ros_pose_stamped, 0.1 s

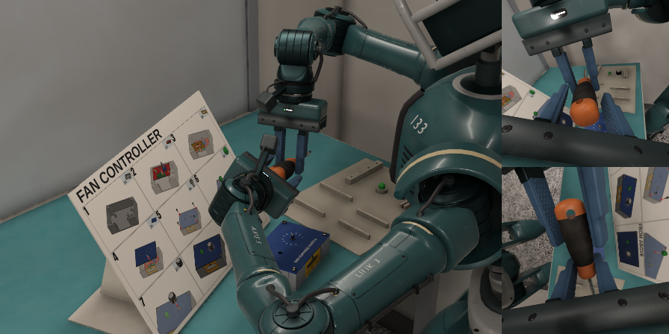R 344 -11 1056, 1 18 -98, 99 -11 -1, 26. L 348 33 1068, -11 -96 -24, -86 22 -45, 50. Base. Camera 42 1240 1783, 25 -83 -49, -96 -28 -2
right_pose: {position: {x: 0.3443, y: -0.0106, z: 1.0560}, orientation: {x: -0.741, y: -0.665, z: -0.065, w: 0.066}}
right_gripper: {position: 0.0261}
left_pose: {position: {x: 0.3478, y: 0.0333, z: 1.0675}, orientation: {x: 0.367, y: -0.698, z: 0.507, w: 0.347}}
left_gripper: {position: 0.0497}
base: {forward: 0.0000, left: 0.0000, turn_left: 0.000}

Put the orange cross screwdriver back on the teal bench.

right_pose: {position: {x: 0.3442, y: -0.0108, z: 1.0565}, orientation: {x: -0.741, y: -0.665, z: -0.065, w: 0.066}}
right_gripper: {position: 0.0000}
left_pose: {position: {x: 0.3507, y: 0.0577, z: 1.0740}, orientation: {x: 0.368, y: -0.697, z: 0.508, w: 0.347}}
base: {forward: -0.0002, left: 0.0000, turn_left: 0.000}
